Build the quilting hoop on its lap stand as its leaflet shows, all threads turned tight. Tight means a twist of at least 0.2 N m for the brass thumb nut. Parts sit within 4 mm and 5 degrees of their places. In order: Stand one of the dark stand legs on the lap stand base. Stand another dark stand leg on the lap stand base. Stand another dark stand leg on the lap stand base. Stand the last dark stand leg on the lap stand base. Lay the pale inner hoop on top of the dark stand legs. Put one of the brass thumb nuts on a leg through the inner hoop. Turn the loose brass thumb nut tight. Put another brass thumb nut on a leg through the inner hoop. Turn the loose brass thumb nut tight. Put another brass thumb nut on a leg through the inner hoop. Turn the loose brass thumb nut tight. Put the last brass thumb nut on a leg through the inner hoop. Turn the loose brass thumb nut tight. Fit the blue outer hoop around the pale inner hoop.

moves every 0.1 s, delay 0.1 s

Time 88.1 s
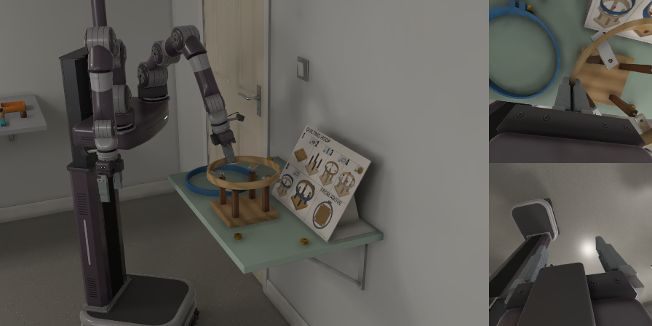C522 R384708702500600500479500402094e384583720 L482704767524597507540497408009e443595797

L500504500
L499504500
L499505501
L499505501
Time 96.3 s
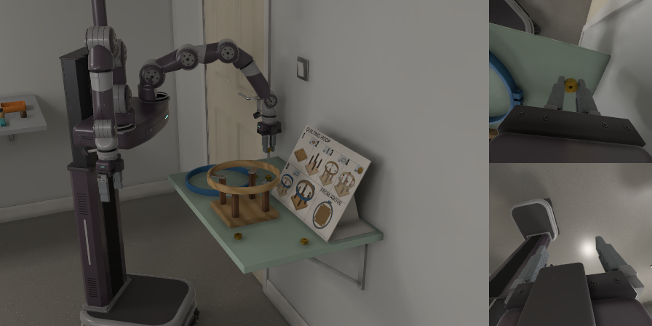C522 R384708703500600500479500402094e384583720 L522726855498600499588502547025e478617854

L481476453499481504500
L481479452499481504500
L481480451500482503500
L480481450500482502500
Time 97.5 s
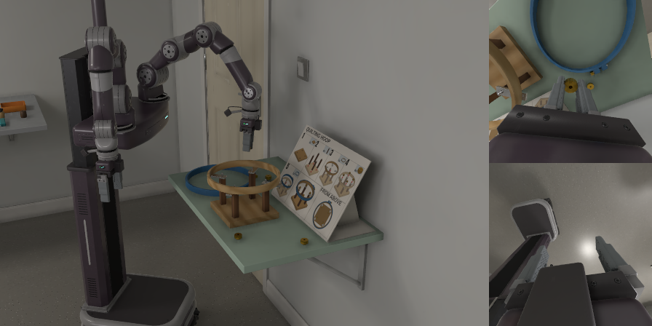C522 R384708702500600500479500402094e384583720 L496702792493600497524505597025e459595816

L479487450501481499500
L479488450501481499500
L478490450501481499500
L478492450501481499500
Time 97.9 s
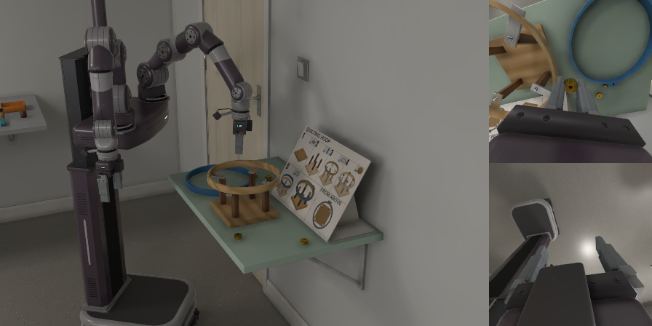C522 R384708702500600500479500402094e384583720 L489698774495600498500502600025e453594808

L478495451501481498500
L478502454501482498500
L480510459500483498500
L486515470500487498500
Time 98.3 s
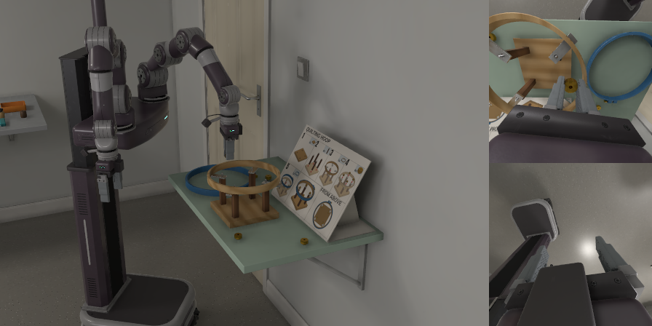C522 R384708702500600500479500402094e384583720 L479696754498600499473500596025e446598798

L491515481499491499500
L495509492499496499500
hold
L499500501500500500500
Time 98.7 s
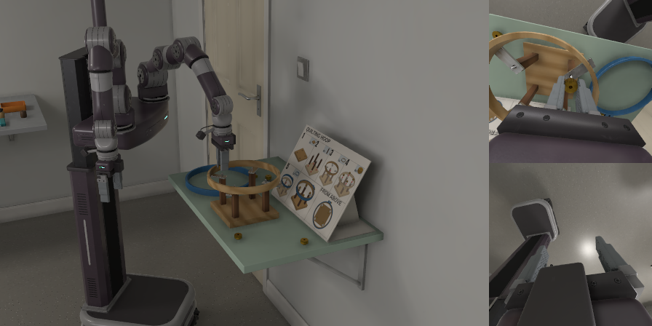C522 R384708702500600500479500402094e384583720 L475702745500600499460501592025e444605791

hold
L500499501
hold
hold
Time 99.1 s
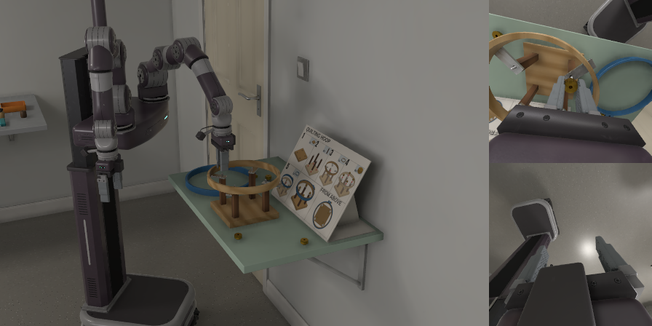C522 R384708702500600500479500402094e384583720 L475702745500600499460501592025e444605791

hold
hold
hold
hold
L500499502
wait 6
L499500501
L498503501
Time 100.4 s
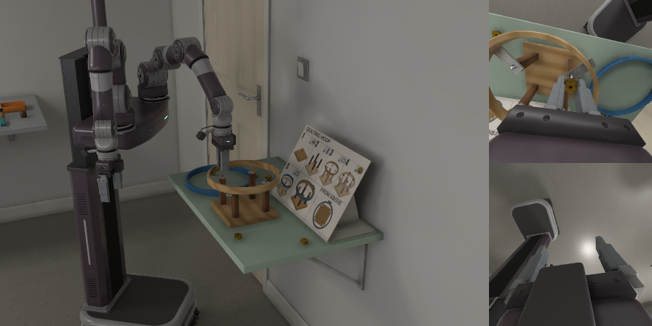C522 R384708702500600500479500402094e384583720 L475702745500600499460501592025e444605791

L498505502
L498505502
L498504502
L499505501
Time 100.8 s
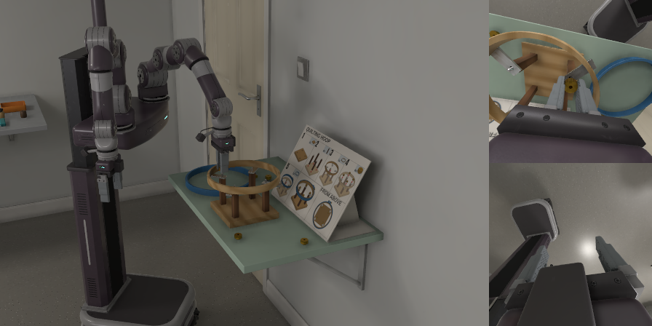C522 R384708702500600500479500402094e384583720 L475704745500600499460501592025e444606791

L499505501
L499505501
L499505501
L499505501
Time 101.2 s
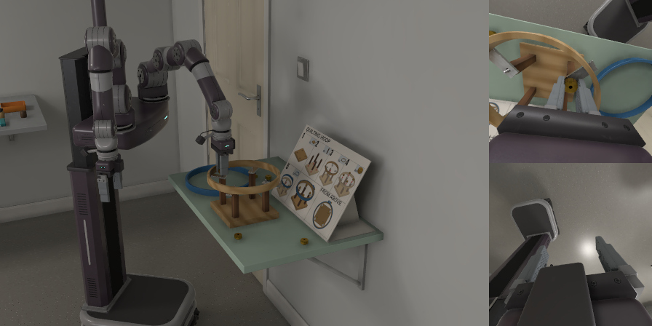C522 R384708702500600500479500402094e384583720 L475706745500600499460501592025e444607790

L499505501
hold
L500499501
hold
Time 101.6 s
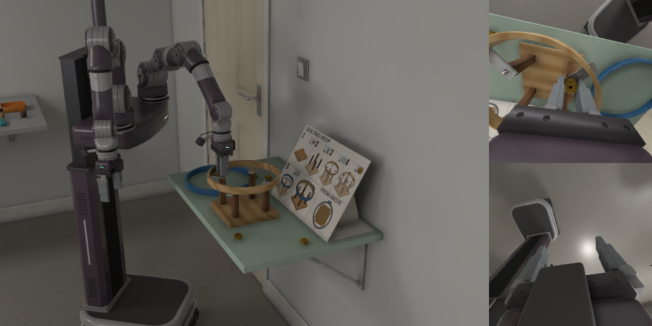C522 R384708703501600500479500402094e384583720 L475707745500600499460501592025e445608790

L500499501
hold
hold
hold
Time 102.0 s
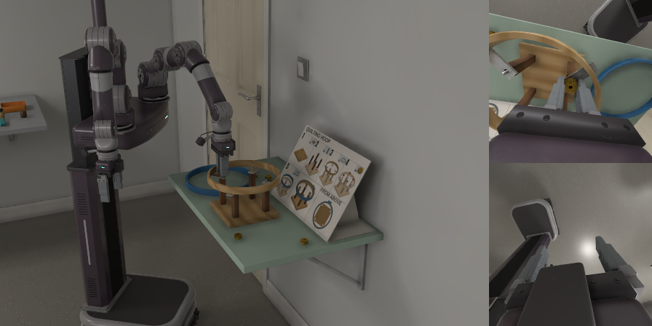C522 R384708702500600500479500402094e384583720 L475707745500600499460501592025e445608790

L499499501500511500500
L499499501500525500500
L499499502500539500500
L499499502500548500500
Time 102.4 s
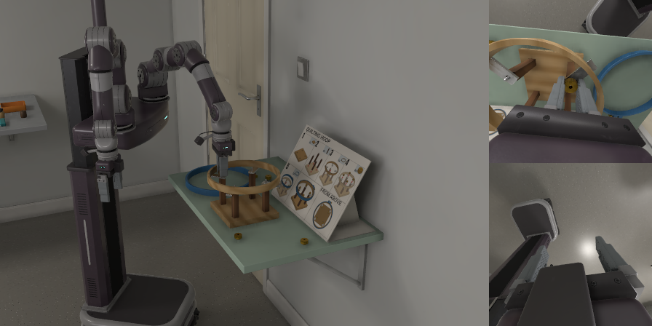C522 R384708702500600500479500402094e384583720 L475707745500600499476501597025e445608790

L499499502500552500500
L499499501500553500500
L500499501500553500500
L500499501500554500500
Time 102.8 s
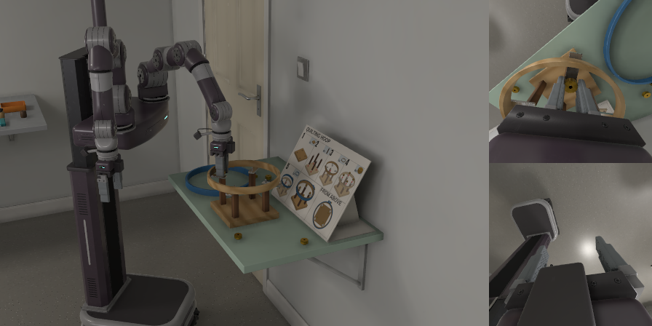C522 R384708702500600500479500402094e384583720 L475707745500600499546501589025e444608790

L500499501500554500500
L499499501500554499500
L499499502500554499500
L500499502500554499500
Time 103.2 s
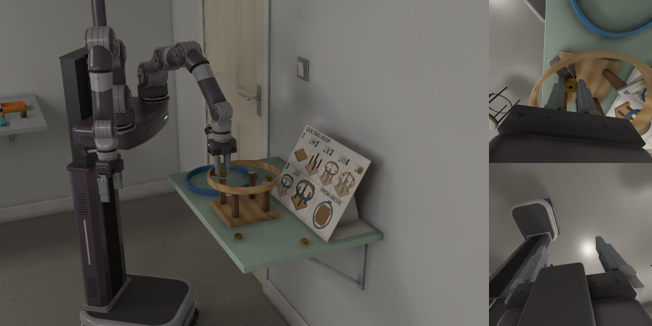C522 R384708702500600500479500402094e384583720 L475707745500600499595501531025e445608790

L500499501500553500500
L500499501500553500500
L500499501500554499500
L500500501500554499500
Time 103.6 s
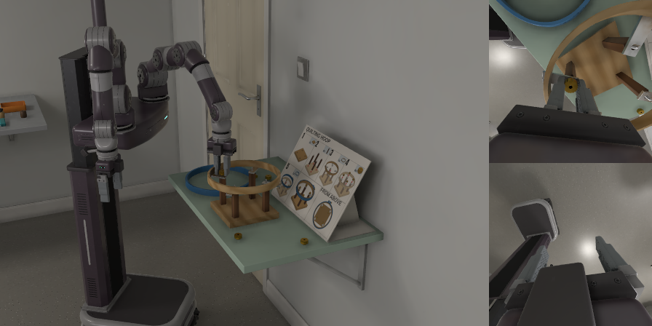C522 R384708702500600500479500402094e384583720 L475707745499600499590500456025e445608790

L500500501500554499500
L500500501499554500500
L500500501499554500500
L500500501500554500500
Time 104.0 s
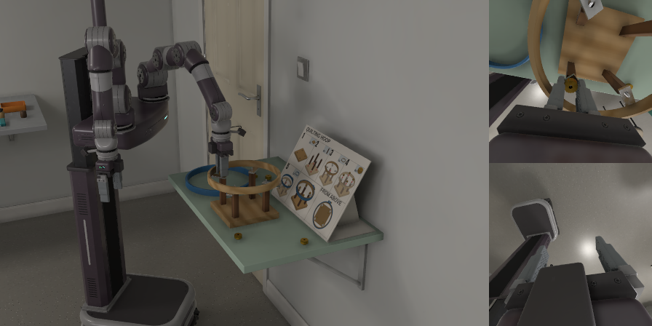C522 R384708702500600500479500402094e384583720 L475707745500600499533499406025e444608790

L499500501500554499500
L499500501500552499500
L500500501500544500500
L500500501499531501510
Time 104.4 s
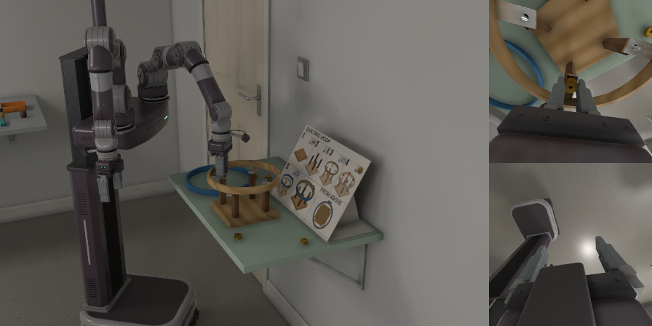C522 R384708702500600500479500402094e384583720 L475707745500600499459500409025e444608790

L500500501499507500508
L500500501500483500500
L499499501500461500500
L499498501500448500500
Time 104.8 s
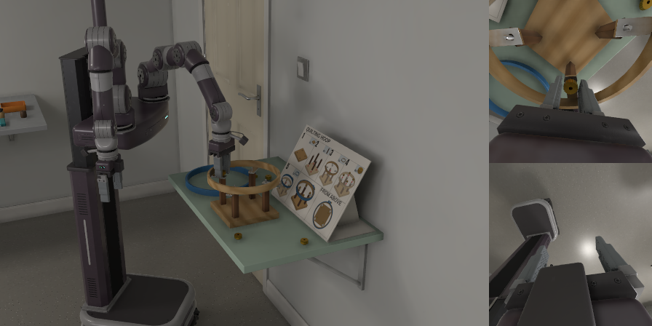C522 R384708702500600500479500402094e384583720 L475708745500600499451499413033e444608790

L499498501500443500500
L500499501500442500500
L500499502500442500500
L499499502500442500500
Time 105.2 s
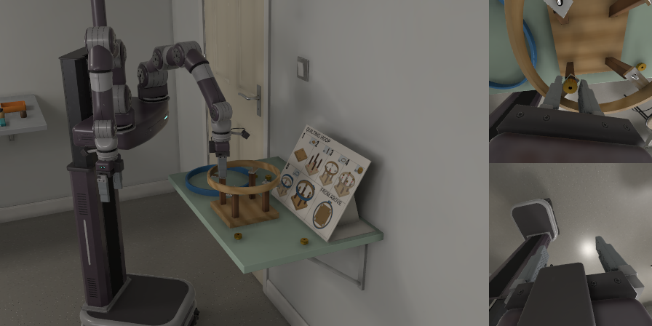C522 R384708702500600500479500402094e384583720 L475707745500600499520499402033e444608790

L499499501500442500500
L499499501500442500500
L499499501500442500500
L499499501500442500500
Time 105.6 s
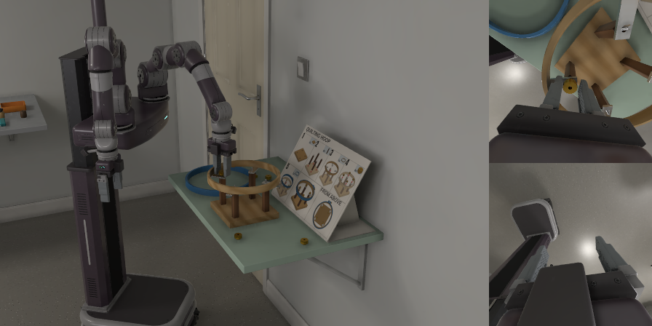C522 R384708702500600500479500402094e384583720 L475707745500600499586499450033e444608791

L500499501500442501500
L500499501500442501500
L499499501500442500500
L499499501500442500500
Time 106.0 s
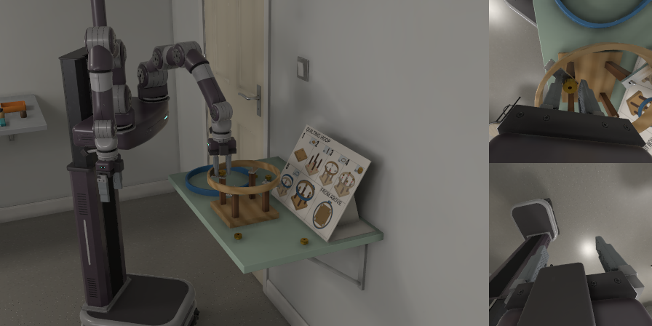C522 R384708702500600500479500402094e384583720 L475707745500600499595501530033e444608791

L499499501500442500500
L500499501500442500500
L500499501500442500500
L500499501500442500500
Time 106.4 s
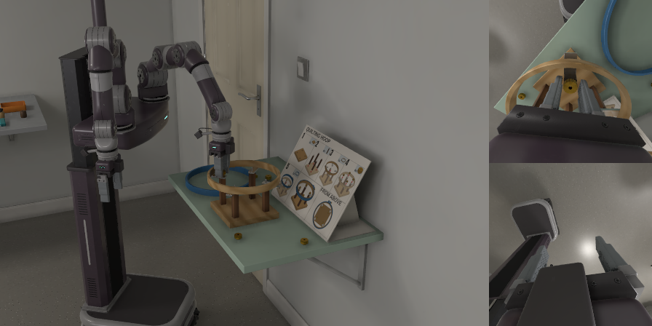C522 R384708702500600500479500402094e384583720 L475707745500600499541501591033e444608791

L499499501500441500500
L499499501500442500500
L499499501500442500500
L499500501500442500500
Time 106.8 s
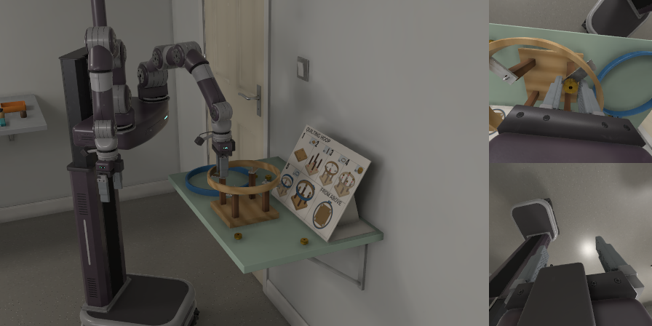C522 R384708702500600500479500402094e384583720 L475707745500600499460501592033e444609791

L499500501500442500500
L500499502500442500500
L500499502500442500500
L499499501500444500500
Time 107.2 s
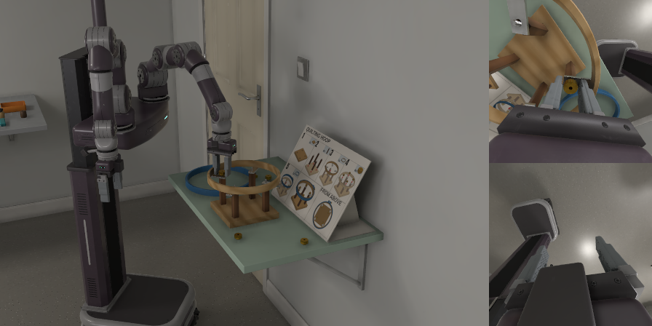C522 R384708702500600500479500402094e384583720 L475707745499600499405500531033e444609791

L499499501500453499500
L499499501500466499500
L499499501500482500500
hold
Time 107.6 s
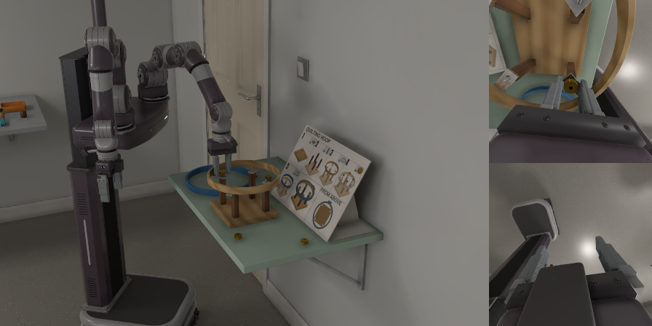C522 R384708702500600500479500402094e384583720 L475707745500600499406500465033e444608791

L500499501500499500500
hold
hold
L499499501500512500467
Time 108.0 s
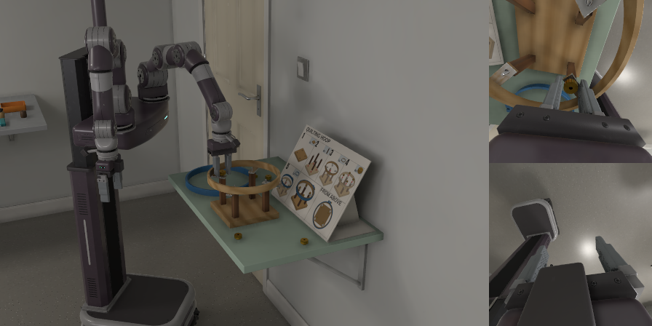C522 R384708702500600500479500402094e384583720 L475707745500600499408499460033e444609791

L499499501500525500500
L499499501500540500500
L499499502499551500500
L500499502499557500500
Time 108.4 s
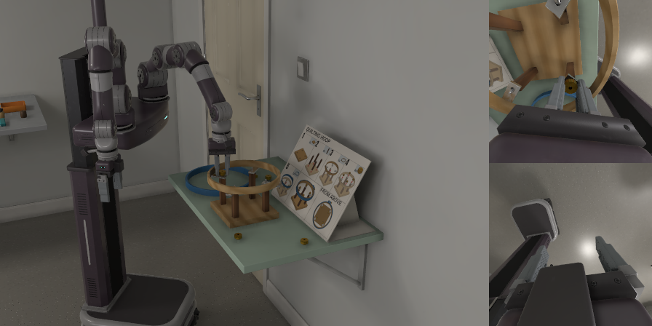C522 R384708702500600500479500402094e384583720 L475707745500600499400500501024e444609791

L500499501500558500500
L500499501500558500500
L499499501500558500500
L499500501500559500500
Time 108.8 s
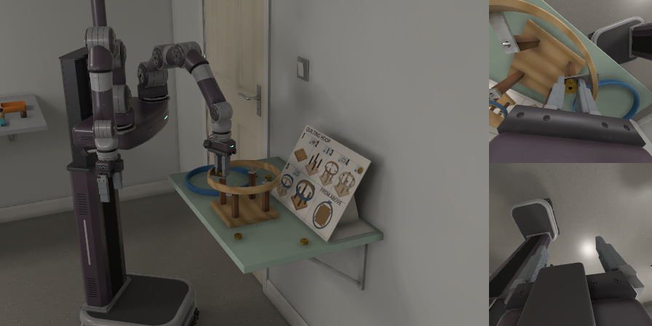C522 R384708702500600500479500402094e384583720 L475707745500600499434501575025e444609791

L500500501500559500500
L500500501500558500500
L500500501499558500500
L499500501499558499500
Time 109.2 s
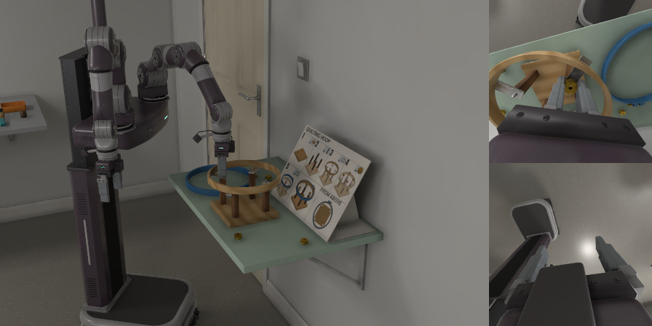C522 R384708702500600500479500402094e384583720 L475707745500600499511501599025e444609791

L500500501500558499500
L500500501500558500500
L500500501500558500500
L500500501500558500500
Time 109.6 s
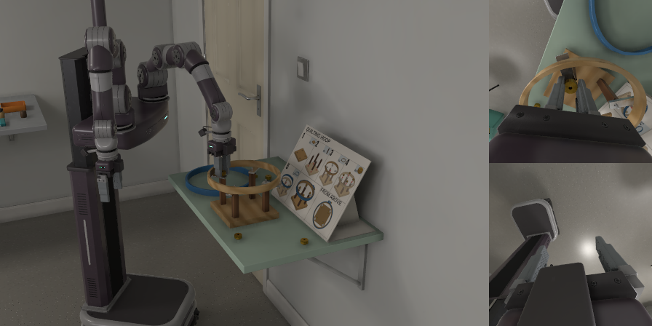C522 R384708702500600500479500402094e384583720 L475707745500600499581501558025e444609791

L499500501500558500500
L500500501499558500500
L500500501499559500500
L499500501499559499500
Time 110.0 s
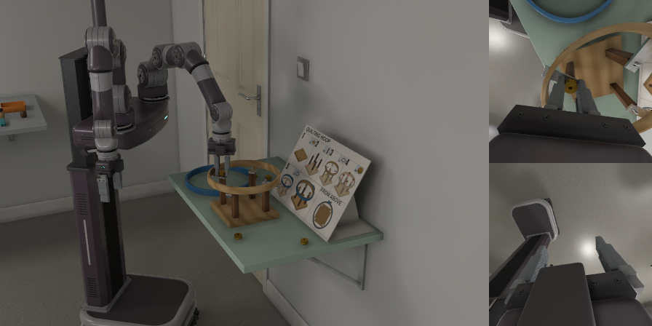C522 R384708702500600500479500402094e384583720 L475707745499600499595500468025e444609791

L499500501499558499500
L500500501500558500500
L500500501500558500500
L500500501499558500500
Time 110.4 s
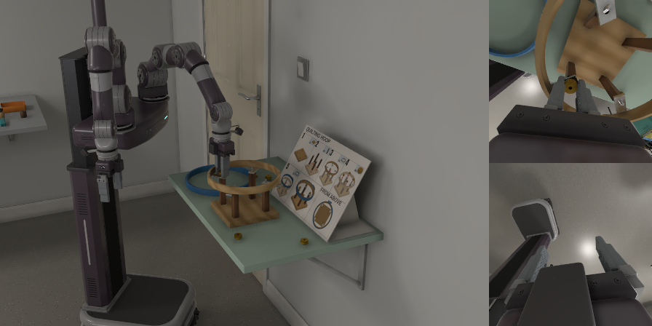C522 R384708702500600500479500402094e384583720 L475708745500600499549500413025e444609791

L499500501499558500500
L499500501500558500500
L499500501500556499500
L500500501499547500500
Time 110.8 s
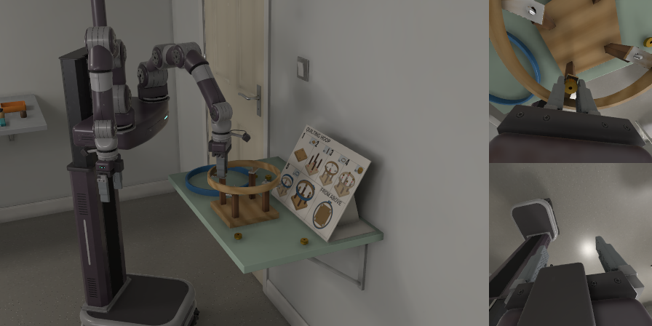C522 R384708702500600500479500402094e384583720 L475708745500600499469499405025e444609791

L500500501499532500510
L500500501500507500508
L499499501500483500500
L499498501500462500500
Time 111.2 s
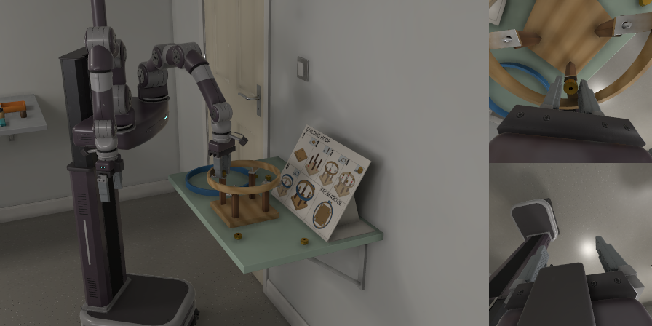C522 R384708702500600500479500402094e384583720 L475708745500600499441499419033e444609791

L499499501500448500500
L500499501500443500500
L500499501500442500500
L500499501500442500500
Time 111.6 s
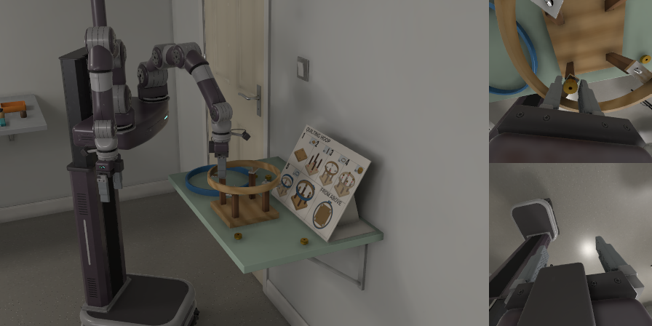C522 R384708702500600500479500402094e384583720 L475708745500600499520499402033e444609791

L499499501500442500500
L499499501500442500500
L499499501500442500500
L500499501500442500500
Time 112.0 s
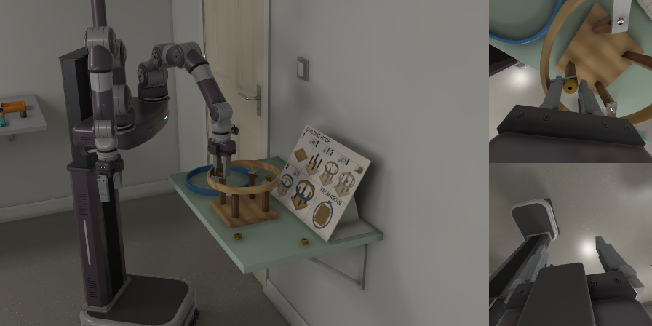C522 R384708702500600500479500402094e384583720 L475708745500600499580499440033e444609791

L500499501500442500500
L499499501500442500500
L499499501500442500500
L499499502500442500500
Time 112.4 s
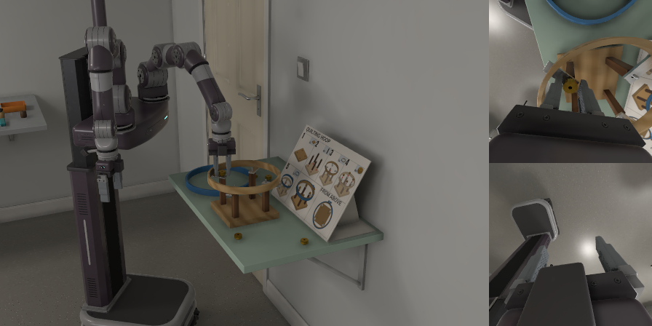C522 R384708702500600500479500402094e384583720 L475708745500600499598500520033e444609791

L499499502500442501500
L499499501500442501500
L500500501500441500500
L500500501500442500500
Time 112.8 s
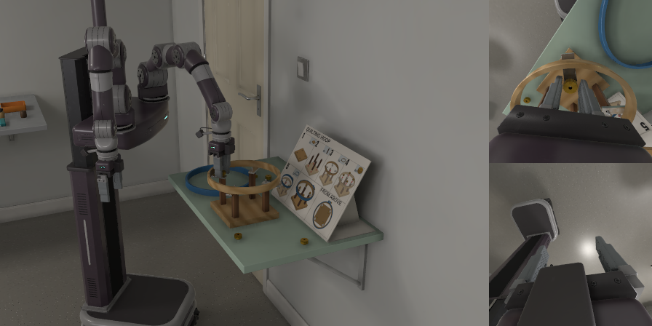C522 R384708702500600500479500402094e384583720 L475708745500600499551501586033e444609791

L499499501500442500500
L499499501500442500500
L499499501500442500500
L499499501500442500500
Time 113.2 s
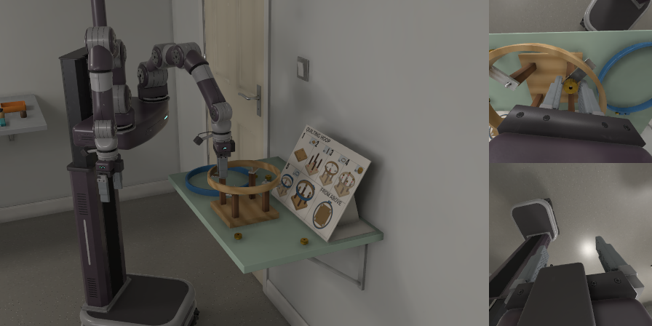C522 R384708702500600500479500402094e384583720 L475708745500600499470501595033e444609791

L500499501500442500500
L500499501500442500500
L499499502500442500500
L499499502500442500500
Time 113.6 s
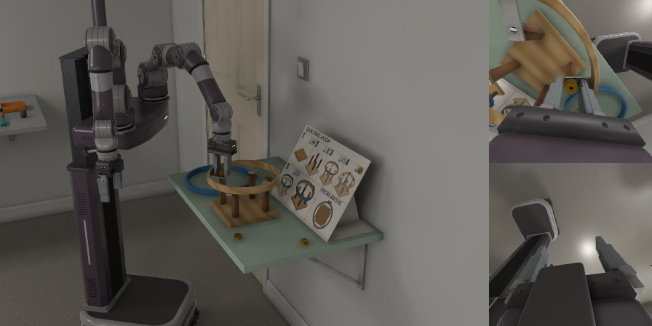C522 R384708702500600500479500402094e384583720 L475708745500600499405500532033e444610791

L499499501500444500500
L500499501500453500500
L499500501500466500500
L499500501500482500500
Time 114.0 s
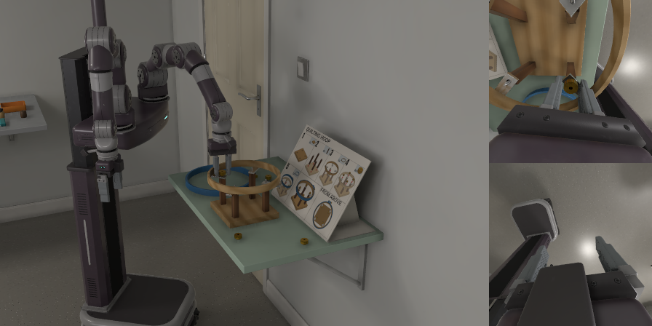C522 R384708702500600500479500402094e384583720 L475708745499600499406499466033e444610791

L499499501
L500498501500499499500
hold
hold
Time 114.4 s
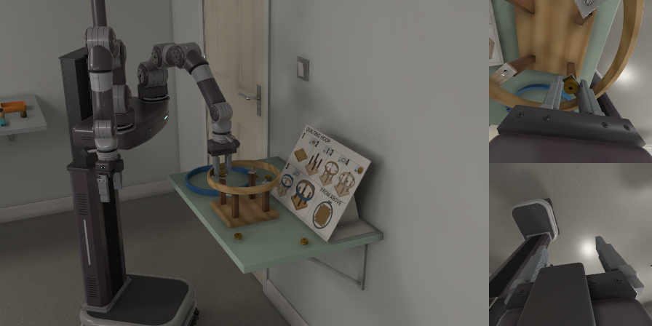C522 R384708702500600500479500402094e384583720 L475708745500600499408500460032e444610791

L499500501500512500467
L499500501500525500500
L499499501500540500500
L499499501499551500500
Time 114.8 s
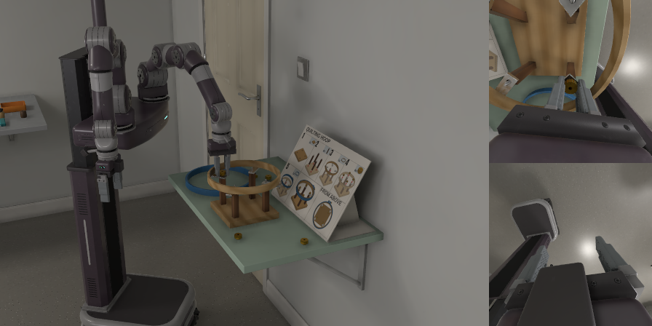C522 R384708702500600500479500402094e384583720 L475708745500600499401500483025e444610791

L500499502499557500500
L500499502500558500500
L500499501500558500500
L499499501500559500500
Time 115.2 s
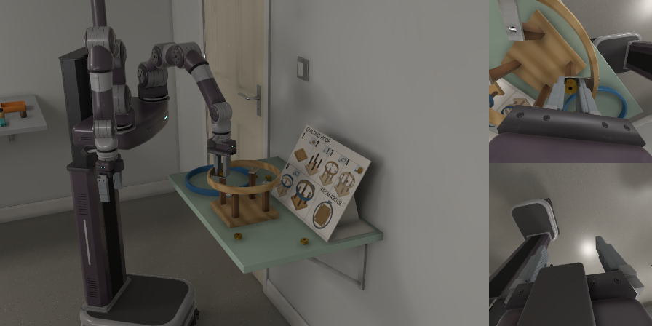C522 R384708702500600500479500402094e384583720 L475708745500600499426501568025e444610791

L499499501500559500500
L500499501500558500500
L500499501500558500500
L500499501500558500500
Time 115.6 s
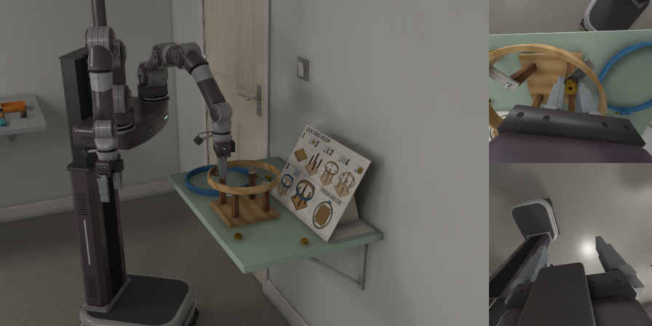C522 R384708702500600500479500402094e384583720 L475708745500600499491501600025e444610791

L499499501500558499500
L499499501500558499500
L500499501500558500500
L500499501500558500500
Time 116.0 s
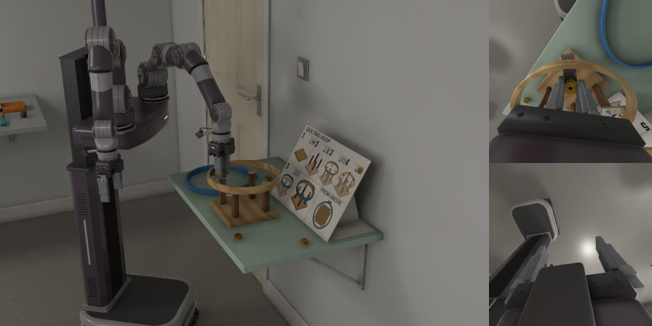C522 R384708702500600500479500402094e384583720 L475708745500600499568501573025e444610791

L500499501500558500500
L500499501499559499500
L500499501499558499500
L500499501500558499500
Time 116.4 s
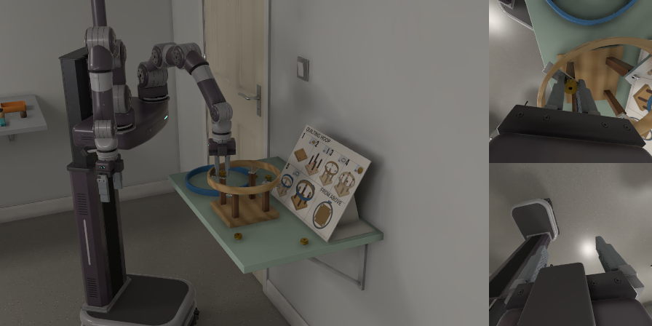C522 R384708702500600500479500402094e384583720 L475708745499600499600501498025e444610791

L500499501500558499500
L500499501500558499500
L499499501499558500500
L499499501499559500500
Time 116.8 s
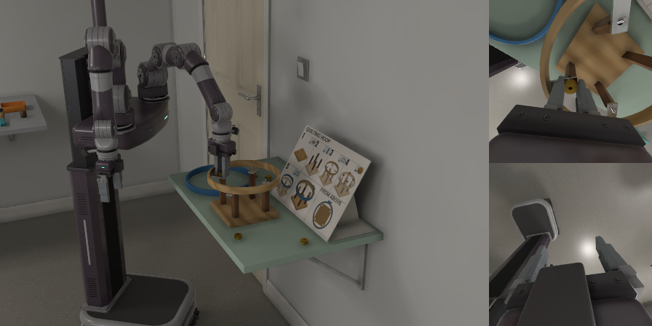C522 R384708702500600500479500402094e384583720 L475708745500600499566500425025e444610791

L499499501499558500500
L499499501499558500500
L499499501499558500500
L499499501499556500500
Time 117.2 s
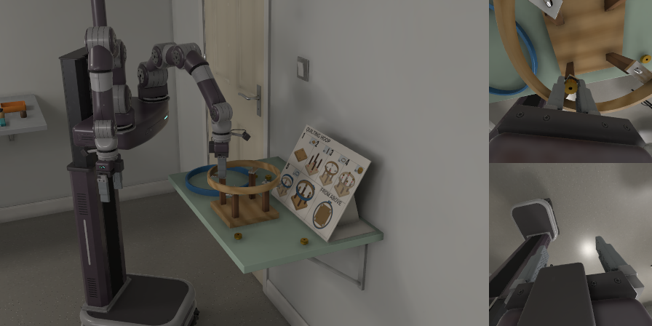C522 R384708702500600500479500402094e384583720 L475708745500600499488499401025e444610791

L499499501500547500500
L499499501500532500510
L500499501499507500508
L500499501499483500500
